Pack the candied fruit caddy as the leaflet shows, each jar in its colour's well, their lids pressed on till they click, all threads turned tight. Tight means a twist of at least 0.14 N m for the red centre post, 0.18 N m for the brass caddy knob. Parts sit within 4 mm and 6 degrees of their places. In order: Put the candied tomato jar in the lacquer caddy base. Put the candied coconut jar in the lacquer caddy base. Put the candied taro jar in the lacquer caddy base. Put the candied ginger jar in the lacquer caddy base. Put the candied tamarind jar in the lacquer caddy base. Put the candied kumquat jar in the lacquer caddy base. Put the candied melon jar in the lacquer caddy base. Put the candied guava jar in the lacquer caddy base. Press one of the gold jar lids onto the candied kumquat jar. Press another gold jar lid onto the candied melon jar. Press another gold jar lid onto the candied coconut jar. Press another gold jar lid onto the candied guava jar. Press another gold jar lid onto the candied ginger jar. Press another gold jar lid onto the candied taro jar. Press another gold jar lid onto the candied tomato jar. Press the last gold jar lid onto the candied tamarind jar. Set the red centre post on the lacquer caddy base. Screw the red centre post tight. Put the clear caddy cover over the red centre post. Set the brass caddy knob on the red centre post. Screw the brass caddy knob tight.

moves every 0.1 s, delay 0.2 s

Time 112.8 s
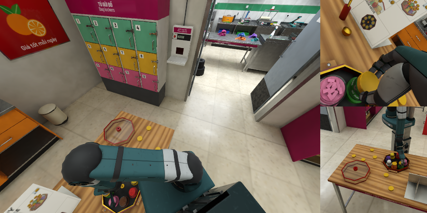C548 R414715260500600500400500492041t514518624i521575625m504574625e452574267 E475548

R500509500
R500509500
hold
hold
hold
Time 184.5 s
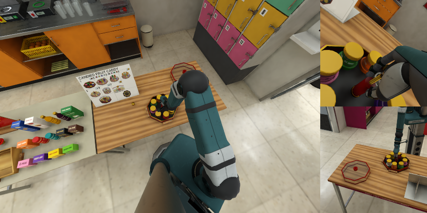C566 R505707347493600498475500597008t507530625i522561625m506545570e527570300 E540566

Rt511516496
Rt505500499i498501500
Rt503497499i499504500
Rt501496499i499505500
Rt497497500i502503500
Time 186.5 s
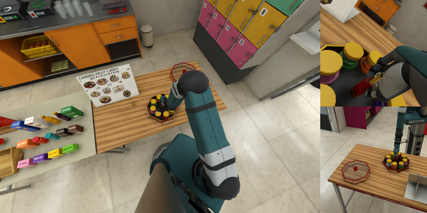C566 R505707347493600498475500597009t508529625i521561625m506545570e527570300 E540566

hold
Rt503498499i499502500
Rt501495500i499505500
Rt499496500i500504500
Rt493498500i506502500
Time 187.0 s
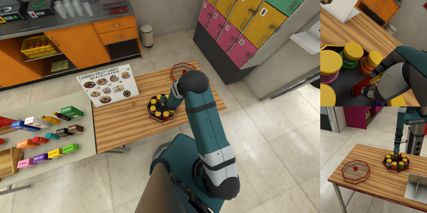C566 R505707347493600498475500597013t516527624i515564626m507545570e527570300 E540566

Rt487503500i513498500
Rt485507500i515494500
Rt489508500i510492500
R500500500t498510500i501491499
Rt507513499i494488497
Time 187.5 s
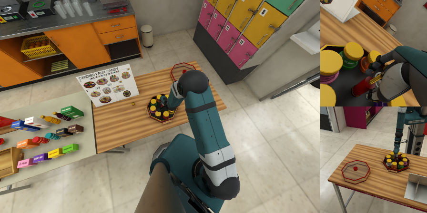C566 R505707347493600498475500597011t502528625i529564626m506545570e527570300 E540566

Rt511514498i492486495
Rt513509499i495490497
Ri495491497
Rt513508498i494491496
Rt513510497
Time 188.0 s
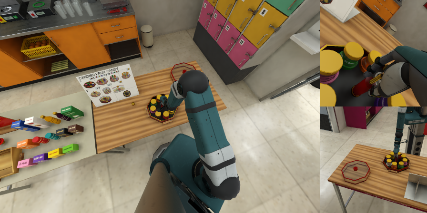C566 R505707347493600498475500597002t502534625i528557625m506545570e527570300 E540566

Rt513511496i494490495
Rt513513496i494489495
Rt513514496i494489495
Rt512515496
Rt510516495i499487496
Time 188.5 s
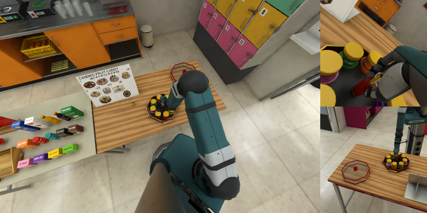C566 R505707347493600498475500597009t509529625i520562625m506545570e527570300 E540566

Rt505500499i499502500
Rt503497499i499505500
Rt501496500i499505500
Rt496498500i503503500
Rt489501500i510499500
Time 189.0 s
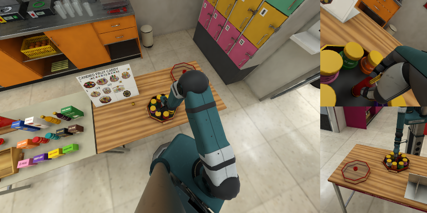C566 R505707347493600498475500597015t516526624i515566625m507545570e527570301 E540566

Rt484505500i514495500
Rt486507500i513493500
Rt495509500i505492499
Rt505512499i497489498
Rt510514498i492486496
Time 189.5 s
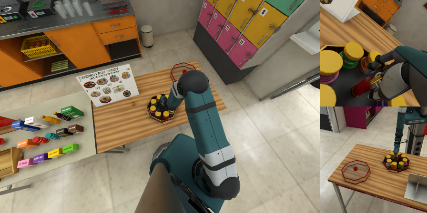C566 R505707347493600498475500597009t499529625i531562626m506545570e527570300 E540566

Rt513509499
Ri495491497
Ri495491496
Rt512510498i494491496
Rt513511497i494490496
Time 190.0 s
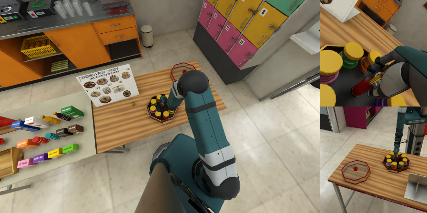C566 R505707347493600498475500597004t503532625i527558625m506545570e527570300 E540566

Rt513512496i493490495
Rt513514495
Rt512515495i495488495
Rt510516495i498487496
Rt505501499i498501500
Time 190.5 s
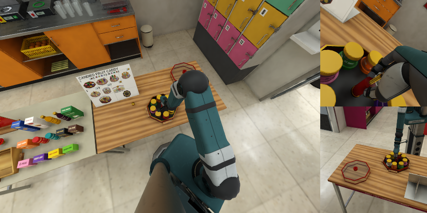C566 R505708347493600498475500597010t511528625i519562625m506545570e527570300 E540566

Rt503498499i499504500
R500500500t502496500i499505500
Rt498497500i501503500
Rt491499500i507501500
Rt485504500i513497500
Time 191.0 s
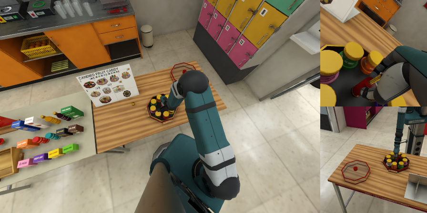C566 R505708348493600498475500597016t517525624i515567625m507545570e527570301 E540566

Rt485507500i514493500
Rt492509500i509492500
Rt501511500i500490499
Rt509513499i494487497
Rt511514498i492487496
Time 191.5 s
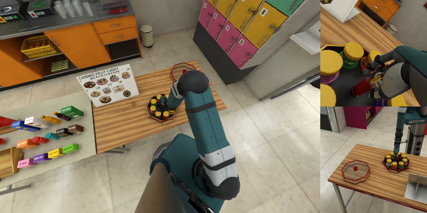C566 R505708348493600498475500597006t500531625i531560625m506545570e527570301 E540566

Rt512509499i494491497
Rt512508499
Rt513509498i495491496
Rt513511497i494491495
Rt513512496
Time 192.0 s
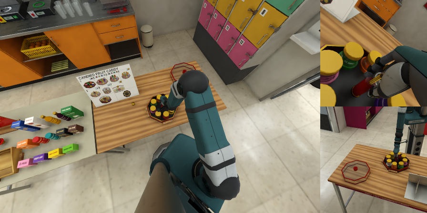C566 R505707348493600498475500597004t503532625i527558626m506545570e527570300 E540566

Rt513513496i494489495
Rt513514496i495488496
hold
Rt509516495i499487496
Rt503499499i498502500
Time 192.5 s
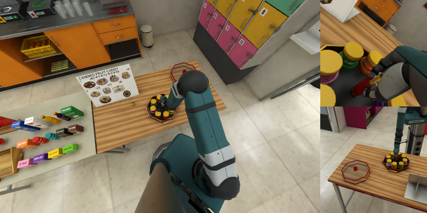C566 R505708348493600498475500597011t512528625i517562625m506545570e527570300 E540566

Rt502496499i498505500
Ri499505500
Rt495498500i505503500
Rt488502500i511499500
Rt484506500i514494500
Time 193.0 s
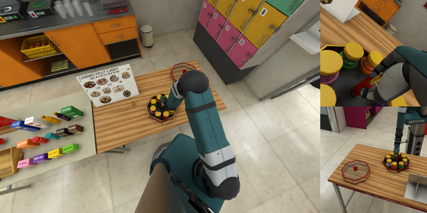C566 R505708348493600498475500597016t516524624i515567626m507545570e527570301 E540566

Rt488509500i511492500
Rt497510500i504491499
Rt506512499i496489497
Rt511513498i493487495
R500500500t513509499i494490497
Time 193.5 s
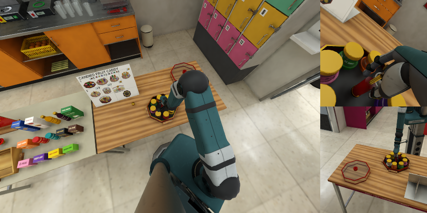C566 R505708348493600498475500597003t500533625i530558625m506545570e527570301 E540566

Ri494491497
Ri494491496
Rt513510498i494491496
Rt513511496i494490495
Rt513512496i494489495
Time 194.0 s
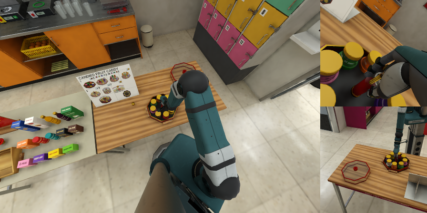C566 R505707348493600498475500597005t504532625i526559625m506545570e527570301 E540566

Rt513514495i495488495
Ri496488496
Rt510516495
Rt505501499i498502500
Rt503497500i499504500
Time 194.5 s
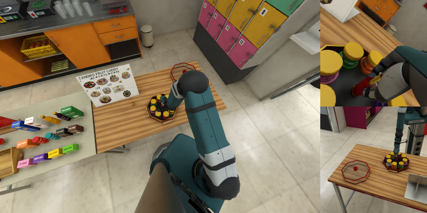C566 R505708348493600498475500597011t513528625i516562625m506545570e527570300 E540566

Rt502496500i500505500
Rt497497500i502503500
Rt490500500i509500500
Rt485505500i514496500
Rt485508500i513493500
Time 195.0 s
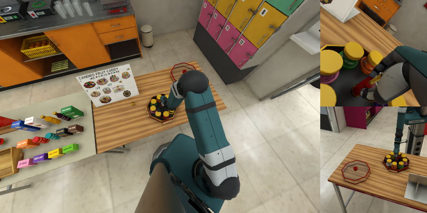C566 R505708347493600498475500597017t515524625i517567625m507545570e527570301 E540566

Rt493509499i507492499
Rt502511499i498490498
Rt510513498i493487496
Rt511513498i493487496
Rt512508499i494491497
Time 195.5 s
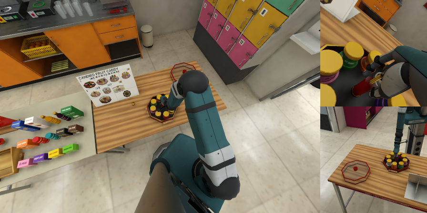C566 R505708347493600498475500597002t500534624i529557625m506545570e527570301 E540566

Rt512508499
Rt513509498i494491496
Rt513511497i494491495
Rt514512496i494490495
Rt513513496i494489495
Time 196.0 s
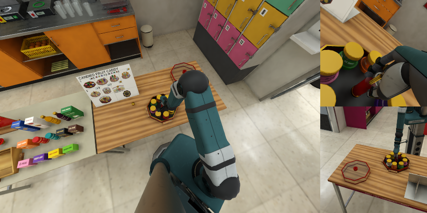C566 R505708348493600498475500597005t504531625i525559625m506545570e527570300 E540566

Rt513514496
Ri497487496
Rt509516495i500487496
Rt504499499i499503500
Rt502496499i499505500
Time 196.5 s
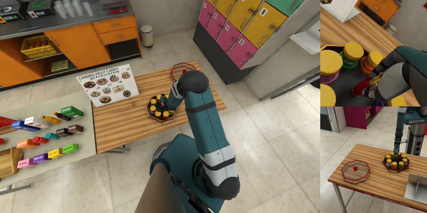C566 R505708347493600498475500597011t514528625i515563625m507545570e527570301 E540566

Rt499496500i500505500
Rt493498500i506502500
Rt486503500i512498500
Rt484507500i514493500
Rt490508500i510492500
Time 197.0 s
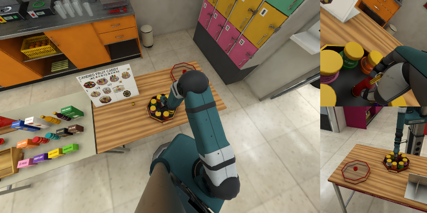C566 R505708347493600498475500597017t512524624i519567625m507545570e527570301 E540566

Rt499510500i502491499
Rt507513499i495488497
Rt511514498i493486496
Rt512509499i494490497
Rt512508499
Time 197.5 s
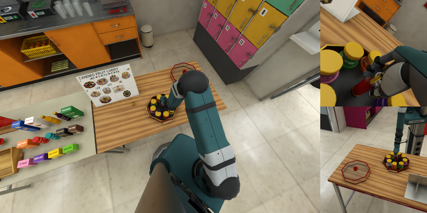C566 R505708347493600498475500597002t501534625i529557625m506545570e527570301 E540566

Rt512509498i493491496
Rt513510497
Rt513511497i493490495
Rt513513496i494490495
Rt513514496i495489495
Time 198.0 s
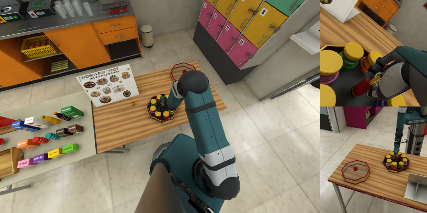C566 R505708348493600498475500597007t505530625i524559626m506545570e527570300 E540566

Rt512516495i497488495
Ri499487496
Rt504500499i498502500
Rt502497499i498505500
Rt501496500i499505500
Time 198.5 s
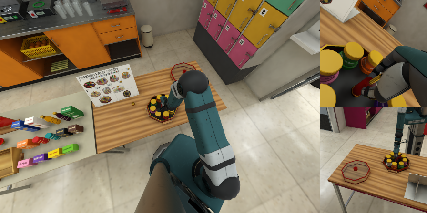C566 R505708347493600498475500597011t515528625i516563625m506545570e527570301 E540566

Rt496498500i504503500
Rt489501500i510499500
Rt484505500i514495500
Rt486507500i512493500
Rt494509500i505492499
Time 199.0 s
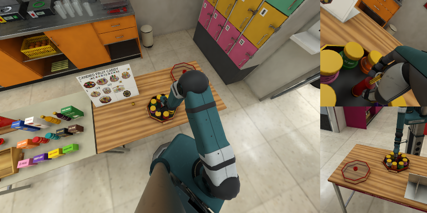C566 R505708347493600498475500597016t509525624i522567625m506545570e527570301 E540566

Rt504512499i497489498
Rt511514498i493486496
Rt513509499i494490497
R500500500
Rt512508499i494491496
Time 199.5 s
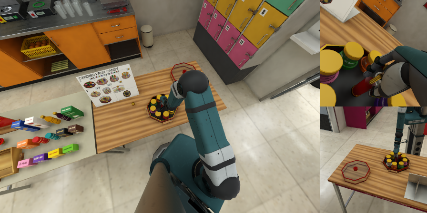C566 R505708347493600498475500597001t501534624i528557625m506545570e527570301 E540566

Rt513510498i494491496
Rt513510497i493490495
Rt514512496
Rt514513496i495489496
Ri496488496
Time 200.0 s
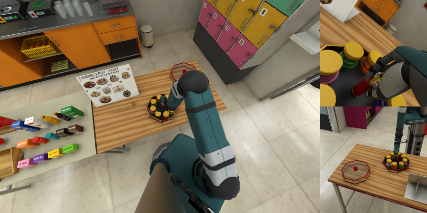C566 R505708348493600498475500597008t506530625i522561625m506545570e527570301 E540566

Rt511516495
Rt505501499i497501500
Rt504498499i499504500
Rt502496500i499505500
Rt498497500i501504500
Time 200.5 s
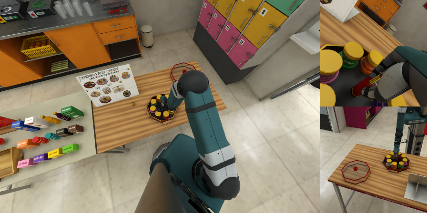C566 R505708347493600498475500597012t515527625i515564626m507545570e527570301 E540566

Rt491499500i507501500
Rt486504500i513497500
Rt485508500i514493500
Rt491509500i508492500
Rt501510499i500490498
